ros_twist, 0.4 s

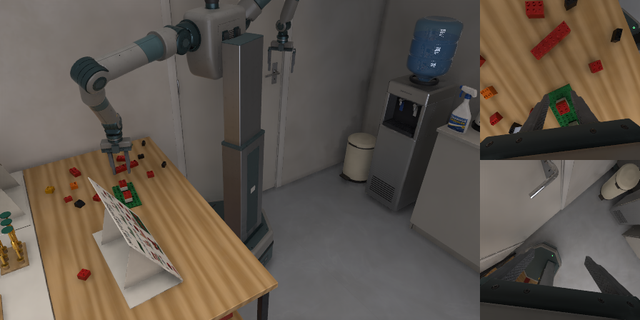R -43 -538 326, 0 0 -100, -95 -31 0, 128. L 223 524 83, 0 1 -100, -73 -69 -1, 54. Base. Camera -1020 1406 1030, 46 -71 -53, -84 -55 0

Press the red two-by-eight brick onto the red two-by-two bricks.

right_twist: {linear: {x: 0.000, y: 0.000, z: 0.000}, angular: {x: 0.00, y: 0.00, z: 0.00}}
right_gripper: {position: 0.128}
left_twist: {linear: {x: 0.125, y: -0.117, z: -0.038}, angular: {x: 0.00, y: 0.00, z: -1.25}}
left_gripper: {position: 0.054}
cmd_vel: {linear: {x: 0.000, y: 0.000}, angular: {z: 0.000}}
